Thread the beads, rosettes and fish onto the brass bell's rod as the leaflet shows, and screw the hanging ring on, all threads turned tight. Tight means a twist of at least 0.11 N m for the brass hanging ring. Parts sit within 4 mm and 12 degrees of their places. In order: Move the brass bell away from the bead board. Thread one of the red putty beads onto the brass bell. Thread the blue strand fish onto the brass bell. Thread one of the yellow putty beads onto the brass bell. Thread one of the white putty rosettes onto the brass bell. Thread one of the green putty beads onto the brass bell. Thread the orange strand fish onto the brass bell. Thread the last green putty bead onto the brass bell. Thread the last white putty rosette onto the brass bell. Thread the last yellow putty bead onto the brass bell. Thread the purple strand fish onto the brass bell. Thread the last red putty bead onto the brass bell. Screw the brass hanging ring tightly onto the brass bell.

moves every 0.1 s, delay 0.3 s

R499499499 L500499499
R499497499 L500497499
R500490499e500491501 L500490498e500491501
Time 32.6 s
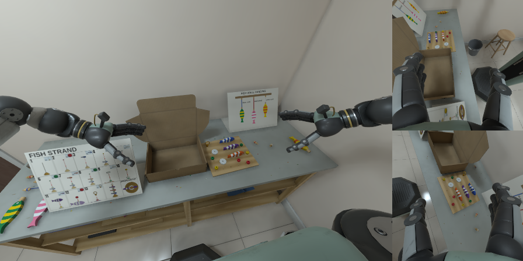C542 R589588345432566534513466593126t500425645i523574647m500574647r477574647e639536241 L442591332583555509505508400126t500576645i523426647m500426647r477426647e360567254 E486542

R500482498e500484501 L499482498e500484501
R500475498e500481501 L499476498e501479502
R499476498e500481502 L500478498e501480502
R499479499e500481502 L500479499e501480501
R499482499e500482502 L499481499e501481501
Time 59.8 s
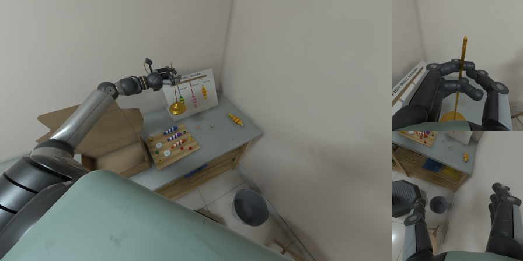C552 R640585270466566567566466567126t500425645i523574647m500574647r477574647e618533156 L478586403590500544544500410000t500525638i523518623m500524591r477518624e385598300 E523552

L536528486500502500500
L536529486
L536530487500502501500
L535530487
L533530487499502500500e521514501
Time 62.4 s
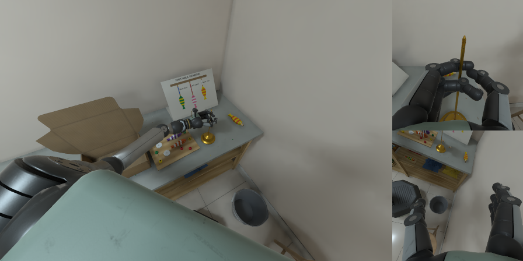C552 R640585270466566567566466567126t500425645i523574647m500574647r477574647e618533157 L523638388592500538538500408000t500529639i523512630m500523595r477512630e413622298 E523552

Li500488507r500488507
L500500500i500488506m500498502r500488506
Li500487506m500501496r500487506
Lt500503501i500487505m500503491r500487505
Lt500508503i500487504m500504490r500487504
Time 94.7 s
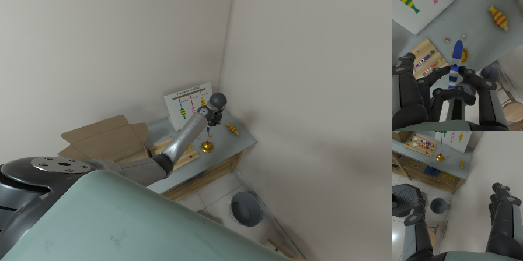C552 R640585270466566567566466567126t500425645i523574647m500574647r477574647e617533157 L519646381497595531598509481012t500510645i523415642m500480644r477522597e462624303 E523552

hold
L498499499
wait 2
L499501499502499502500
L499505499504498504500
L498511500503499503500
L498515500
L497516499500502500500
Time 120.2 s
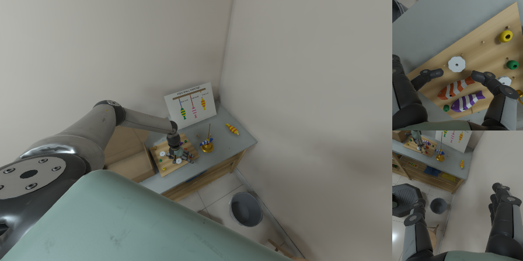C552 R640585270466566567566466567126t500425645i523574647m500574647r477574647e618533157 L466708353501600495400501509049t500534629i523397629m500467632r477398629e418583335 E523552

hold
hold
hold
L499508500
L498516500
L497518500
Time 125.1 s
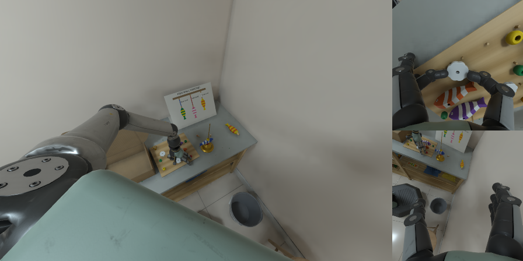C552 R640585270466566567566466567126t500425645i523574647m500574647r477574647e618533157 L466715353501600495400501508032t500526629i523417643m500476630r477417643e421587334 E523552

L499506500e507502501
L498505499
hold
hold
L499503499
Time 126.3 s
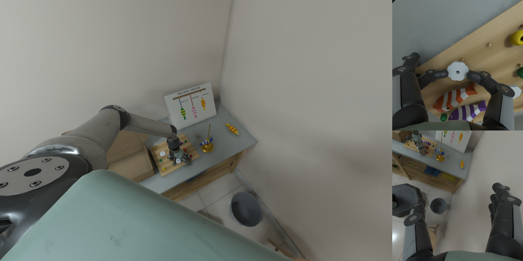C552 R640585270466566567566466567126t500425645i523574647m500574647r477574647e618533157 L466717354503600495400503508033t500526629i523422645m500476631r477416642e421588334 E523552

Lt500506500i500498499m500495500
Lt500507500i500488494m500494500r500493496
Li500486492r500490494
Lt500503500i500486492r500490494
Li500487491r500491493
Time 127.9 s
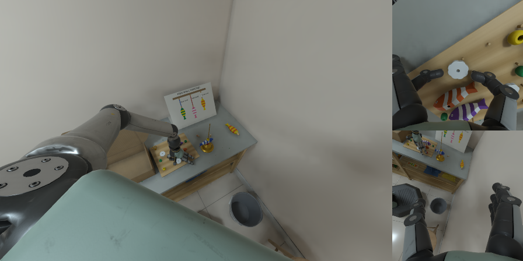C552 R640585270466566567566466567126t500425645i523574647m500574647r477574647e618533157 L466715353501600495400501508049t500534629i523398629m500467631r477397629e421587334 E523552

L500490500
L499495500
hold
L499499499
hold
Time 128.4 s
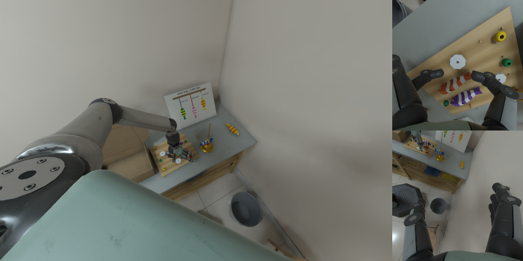C552 R640585270466566567566466567126t500425645i523574647m500574647r477574647e618533157 L466705354501600495400501508048t500534629i523398629m500468631r477397629e416581335 E523552

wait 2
L498507499500504500500
L498515499500508500500
L498518498500508500500
L498517499500505500500
L498517499500503500500
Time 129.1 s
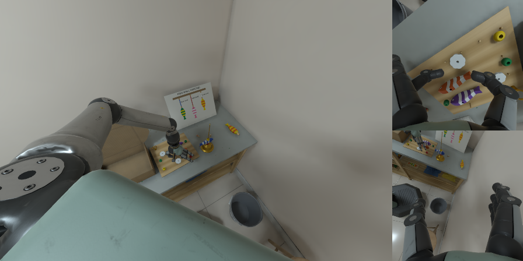C552 R640585270466566567566466567126t500425645i523574647m500574647r477574647e618533157 L466706353500600494401501512048t500534629i523398629m500468631r477397629e418582335 E523552

L498517499
L499515499e509507499
L499512500e508505499
L500506500
L499503499
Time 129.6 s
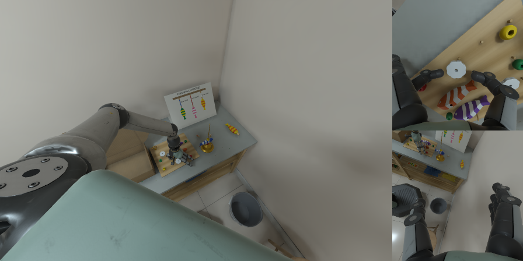C552 R640585270466566567566466567126t500425645i523574647m500574647r477574647e618533157 L465716353500600494402501520048t500534629i523398629m500468631r477397629e422588334 E523552

hold
hold
Lt500499500m500502500
Lt500496500m500505500
Lt500492500m500509500
Lt500490500m500505500
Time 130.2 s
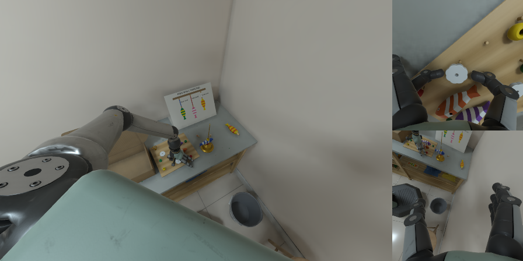C552 R640585270466566567566466567126t500425645i523574647m500574647r477574647e618533157 L465719353500600494402501519048t500534629i523398629m500468631r477397629e424589334 E523552

Lt500494500m500505500
Lt500500499m500502499
Lt500499499i500502502m500506498r500502501
Lt500497498i500506505m500510496r500505504
Lt500495498m500510496r500506505
Lt500494498i500506505m500510497r500506505
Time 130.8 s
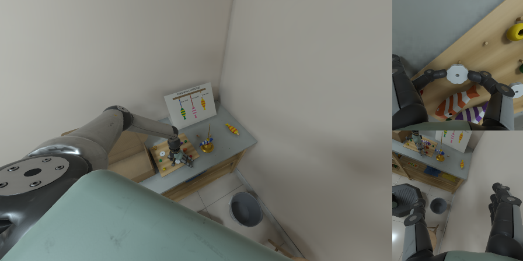C552 R640585270466566567566466567126t500425645i523574647m500574647r477574647e618533157 L465719353500600494402501519036t500528629i523398630m500474630r477398630e424589334 E523552

Li500506505r500506505
Li500506505r500506505
Li500506504r500506505
hold
L498497500i500503502r500508506
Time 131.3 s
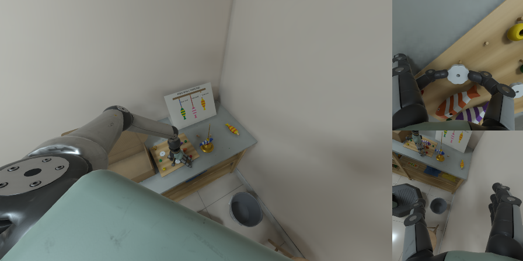C552 R640585270466566567566466567126t500425645i523574647m500574647r477574647e618533157 L465719353500600494402501520034t500528629i523407637m500476630r477403634e423589334 E523552

L498494499i500505503
L499492499
L499493499
L500495499
Li500502501
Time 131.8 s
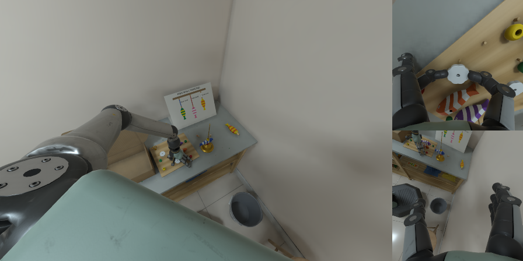C552 R640585270466566567566466567126t500425645i523574647m500574647r477574647e618533157 L465717353500600494402501520034t500528629i523413641m500476630r477408638e422588334 E523552

hold
L499500500
L499498500i500502501
L499487499
L499475499500499500500
L502468498500492504500
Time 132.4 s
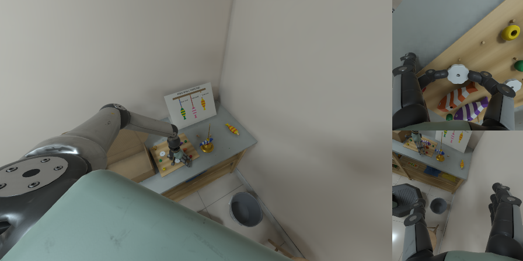C552 R640585270466566567566466567126t500425645i523574647m500574647r477574647e618533157 L465715353500600494402501519034t500528629i523417643m500476630r477411640e421587335 E523552

L506466496499484509500
L510464496498478512500e520488511
L511465497499476514500
L513465500500475514500
L514464501501475513500e532487510
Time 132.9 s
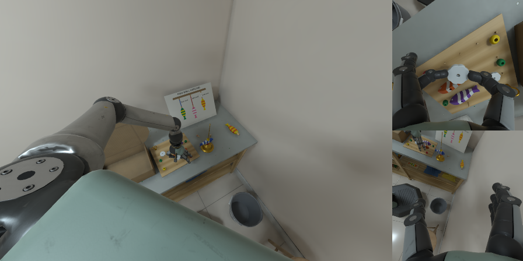C552 R640585270466566567566466567126t500425645i523574647m500574647r477574647e618533157 L468698352490599492400490498034t500528629i523418644m500476630r477411640e422579338 E523552

L514462502503474513500e537476512
L515461504505474512500e539470512
L518460507506473511500e538465509
L520459509507473508500e535463507
L521458513509473505500e528460504
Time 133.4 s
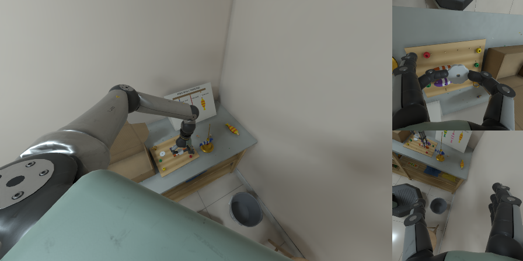C552 R640585270466566567566466567126t500425645i523574647m500574647r477574647e617533156 L474681352473596487415471457034t500528629i523418644m500476630r477411640e434573342 E523552

Re502502502 L522459515510474501500e520460501
L525459519511474497500e510464500
L527463522511474493500e501475499
L529469525510475489500
L530477527509477487500
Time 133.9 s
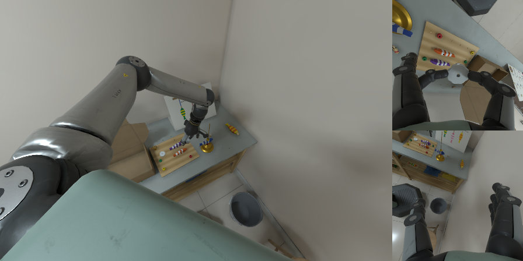C552 R640585270466566567566466567126t500425645i523574647m500574647r477574647e617533156 L486658359471595488450474417034t500528629i523418644m500476630r477411640e449551345 E523552

L528489526508480486500
L525499523507483487500
L517505516504488490500
L509505509503493493500
L504504503502496496500
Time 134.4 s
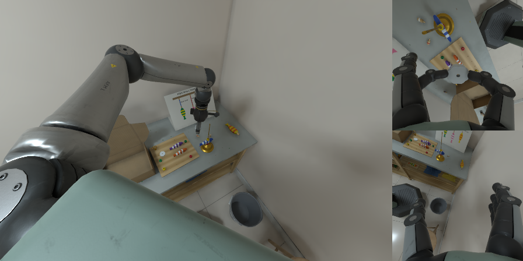C552 R640585270466566567566466567126t500425645i523574647m500574647r477574647e617533156 L504647374498600498490498400034t500528629i523418644m500476630r477411640e445545345 E523552

L501502501
hold
hold
L507500504500500499500
L515500509
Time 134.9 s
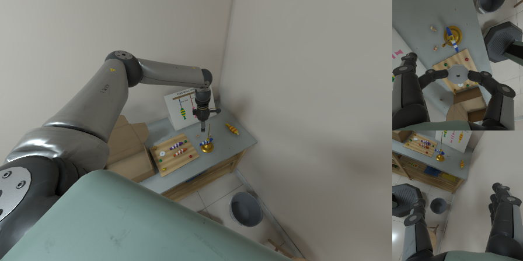C552 R640585270466566567566466567126t500425645i523574647m500574647r477574647e617533156 L508649377505600501498501400034t500528629i523418644m500476630r477411640e444548346 E523552

L519500512
L520500512
L518500511501500500500
L514501509
L507503505
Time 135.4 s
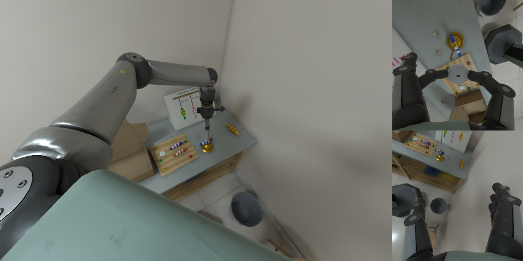C552 R640585270466566567566466567126t500425645i523574647m500574647r477574647e617533156 L516649382505600500498501400034t500528629i523418644m500476630r477411640e453550345 E523552

L501506501
L498508499
L498507499
hold
hold
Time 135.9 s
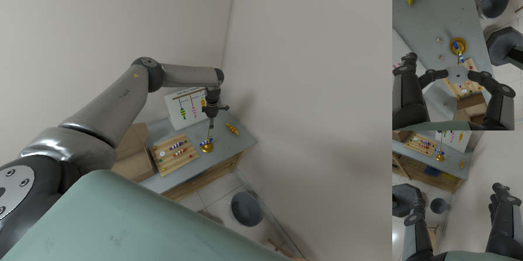C552 R640585270466566567566466567126t500425645i523574647m500574647r477574647e617533156 L520651385505600501498501400034t500528629i523418644m500476630r477411640e460552344 E523552

L499500500
hold
L499501499
L499508499500500497500
L498516499500500494500
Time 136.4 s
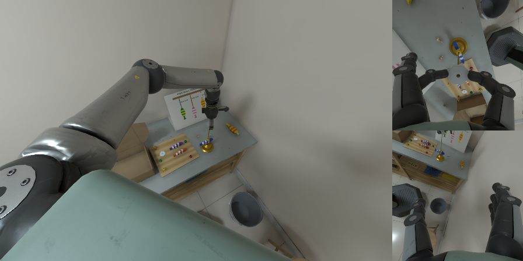C552 R640585270466566567566466567126t500425645i523574647m500574647r477574647e617533156 L520653385505600501498501400034t500528629i523418644m500476630r477411640e460553344 E523552

L497520499500500489500t500492497i500501500m500508498
L498518499499500484500
L498515499499500481500i500502501
L498513500500500480500t500493496i500503501
L498513500500500481500
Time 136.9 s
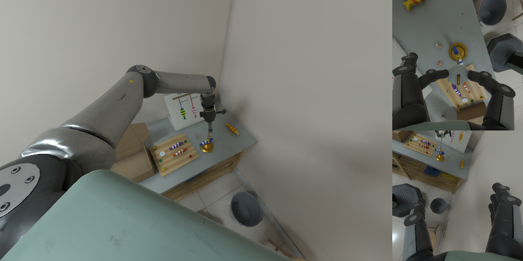C552 R640585270466566567566466567126t500425645i523574647m500574647r477574647e617533156 L520661385520598500498501400033t500527630i523419644m500477630r477411640e449560345 E523552

L499514499500500481500e470520494
L500513499500500481500
L499514499499500481500
L499514500499500481500
L499513500500500481500
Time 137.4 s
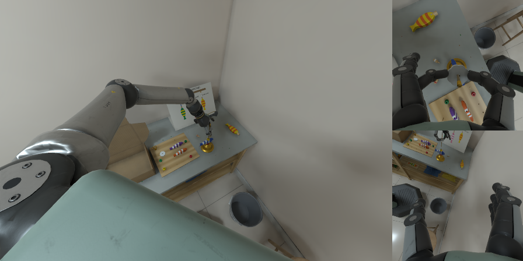C552 R640585270466566567566466567126t500425645i523574647m500574647r477574647e618533157 L522668385553585500498501400033t500527629i523422645m500476631r477411640e431570342 E523552

L499513499500499481500
L499515499500499483500
L499523499500500489500
L500531499
L500530499500500499500
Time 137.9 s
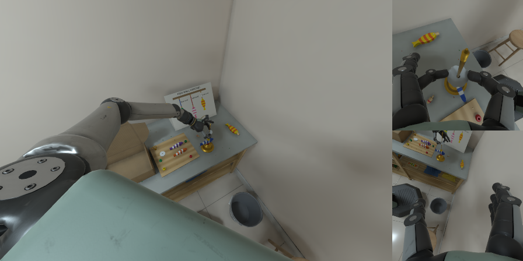C552 R640585270466566567566466567126t500425645i523574647m500574647r477574647e618533157 L522675385577564500499501400033t500527629i523422645m500476631r477411640e424582337 E523552

L500523499
L500515499
L500511499
hold
L499501499
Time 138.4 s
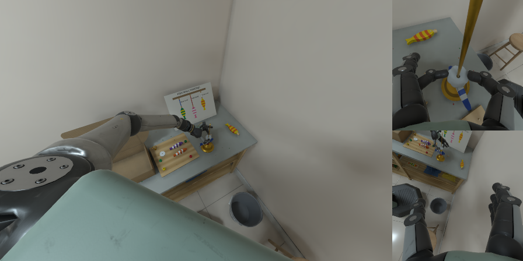C552 R640585270466566567566466567126t500425645i523574647m500574647r477574647e617533156 L522689385581559499498501400033t500527629i523422645m500476631r477411640e431594333 E523552

hold
hold
Lt500502504i500494497m500497500r500498498
Lm500498499
Lm500498499r500503502
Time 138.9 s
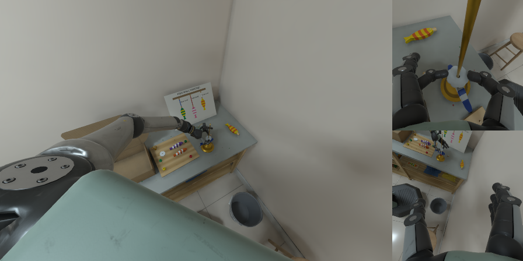C552 R640585270466566567566466567126t500425645i523574647m500574647r477574647e618533157 L522691385581559499499501400033t500527629i523422645m500476631r477411640e434596332 E523552

Li500497499m500498499r500506504
Lt500501501m500497499r500506504
Lt500501502m500497500r500506504
Lm500495502r500506503
Li500500499m500500501r500506503
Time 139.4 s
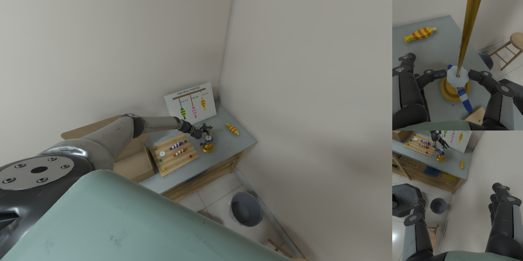C552 R640585270466566567566466567126t500425645i523574647m500574647r477574647e617533157 L522691385581559499499501400039t500529632i523415642m500472630r477417644e434596332 E523552

Lm500502501r500507503
Li500500499m500502501r500507503
Lm500502501r500507503
Li500500501m500502501r500507503
L497498499m500505503r500513504
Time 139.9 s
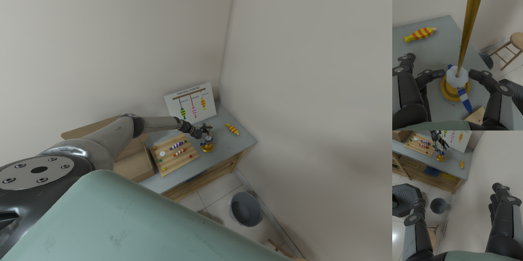C552 R640585270466566567566466567126t500425645i523574647m500574647r477574647e617533157 L522691385581559499499501400041t500530634i523416641m500471631r477426648e433596332 E523552

L490493498r500513504
L481486498i500501500m500505502r500513503
L474481497m500505502r500514503e472483503
L470480497500500501500m500503502r500514502e470479503
L463484500498497510500m500500502r500514502
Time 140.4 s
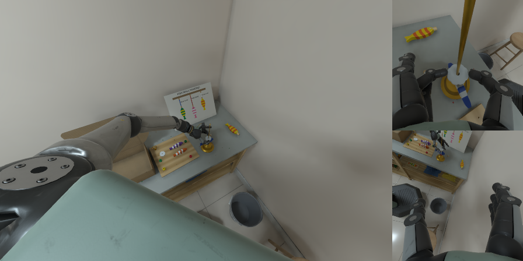C552 R640585270466566567566466567126t500425645i523574647m500574647r477574647e617533156 L518688385581559500499501400037t500530634i523416642m500476635r477443654e427594332 E523552

L458489504496495519500m500497503r500514501
L455497508496494524500r500514500
L454506511496493526500m500497503r500514500
L458516512497492526500m500497502r500514499
L463524512498492527500m500496502r500514499e529494512
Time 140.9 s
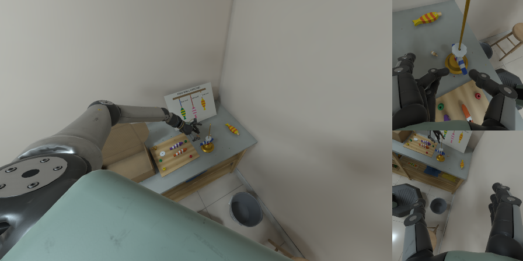C552 R640585270466566567566466567126t500425645i523574647m500574647r477574647e618533157 L497682386564577502506498400036t500530635i523416642m500476639r477464656e414580335 E523552

L471527510499493524500m500496502r500514498e536501511
L480525508499494519500m500497502r500513497e537508507
L487521504500495514500m500497502r500513497e531510504
L493513501500497509500m500497502r500513496
L496506500500498505500m500497502r500513496
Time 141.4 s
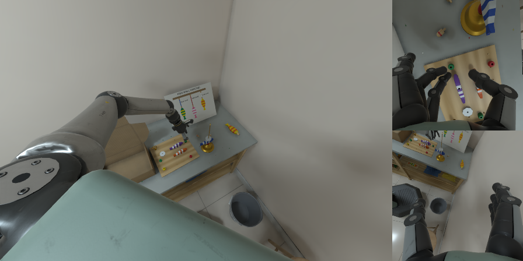C552 R640585270466566567566466567126t500425645i523574647m500574647r477574647e618533156 L479695392526596505521499402041t500530634i523416642m500471642r477484654e426578339 E523552

L497503500m500497502r500509496
Lm500497502r500506497
Lm500497502r500504497
Lm500497502r500504497
Lr500504497
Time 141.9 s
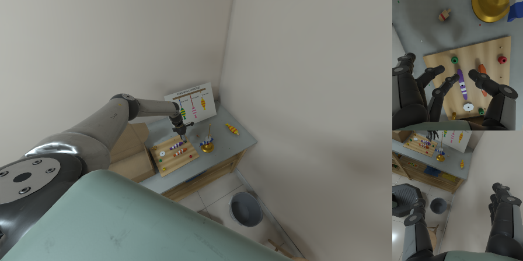C552 R640585270466566567566466567126t500425645i523574647m500574647r477574647e618533156 L476699393517598505524501403047t500530634i523416642m500465645r477501648e432580340 E523552

Lt500500502m500504500r500495500
Lt500496505r500498499
Lt500495505m500504500r500505496
Lt500494504r500508495
Lt500494504r500508495
Lt500494504r500505496
Lt500494504r500504496
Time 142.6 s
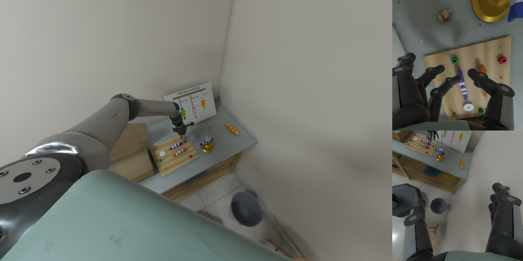C552 R640585270466566567566466567126t500425645i523574647m500574647r477574647e618533156 L477699393517598505524501403042t500527639i523416642m500467647r477505644e432580340 E523552

Lt500494503r500503496
Lt500493503r500503496
Lt500493501r500503496
Lr500503496
Lr500503496
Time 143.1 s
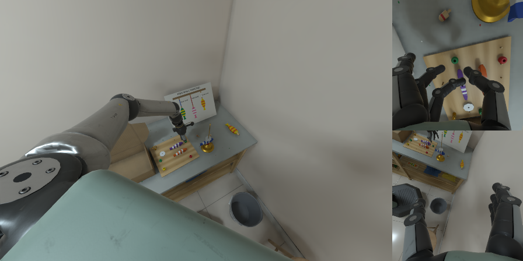C552 R640585270466566567566466567126t500425645i523574647m500574647r477574647e618533156 L477699393517598505524501403034t500519644i523416642m500467647r477513637e432580340 E523552

Lr500502496
Lr500496500
Lr500502496
Lr500503496
Lr500504495
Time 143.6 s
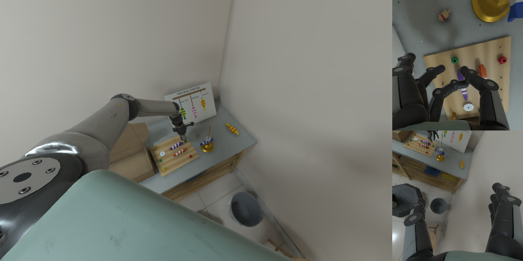C552 R640585270466566567566466567126t500425645i523574647m500574647r477574647e618533156 L477699393517598505524501403028t500513645i523416642m500467647r477516631e432580340 E523552

Lr500503495
Lr500502496
Lr500502496
Lr500501496
Lr500501496
Lr500501496
Lr500501496
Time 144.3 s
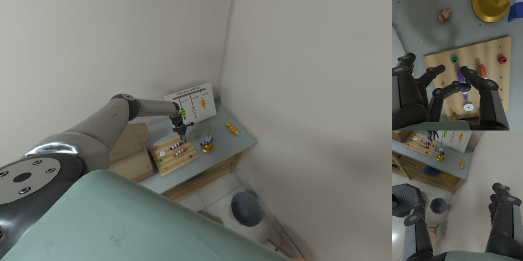C552 R640585270466566567566466567126t500425645i523574647m500574647r477574647e618533156 L477699393517598505524501403028t500513645i523416642m500467647r477521621e432580340 E523552

Lr500501496
Lr500501496
Lr500499497
Lr500501496
Lr500501496
Lr500501496
Lr500500496
Lr500500496
Lr500500496
Lr500500496
Lr500500496
Lr500500496
